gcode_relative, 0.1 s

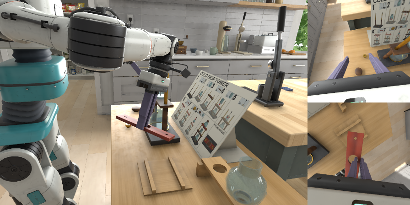R 379 -279 167, -31 -12 -94, -66 -68 30, 11. L 503 199 212, 61 -5 -79, -9 -100 0, 80. Base. Camera 246 -810 448, 29 89 -35, 95 -30 3

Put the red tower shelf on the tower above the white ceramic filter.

T1 G91 G1 X-1.6 Y8.3 Z6.5 A0.8 B-0.2 C4.0 S0.3
